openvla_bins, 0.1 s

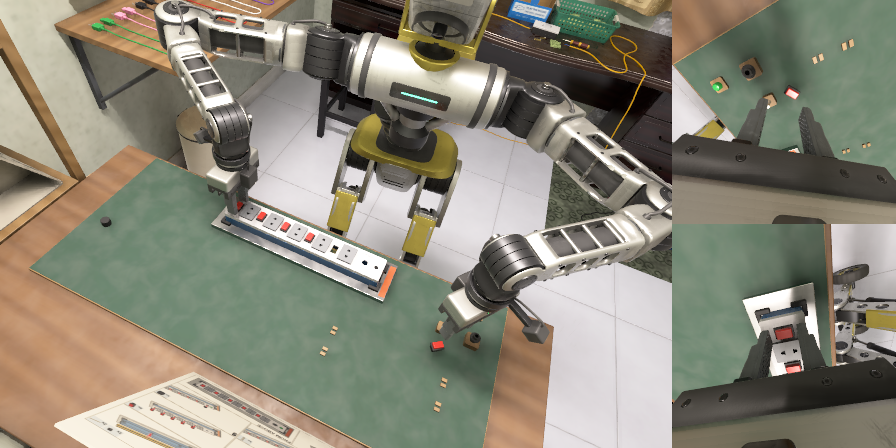R -211 -47 852, -11 62 78, 41 -69 60, 32. L 213 179 691, -10 61 78, -88 31 -36, 40. Base. Camera 728, 11 -62 -78

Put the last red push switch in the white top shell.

124 120 120 128 128 128 74 124 135 135 127 136 139 92 128 128 128
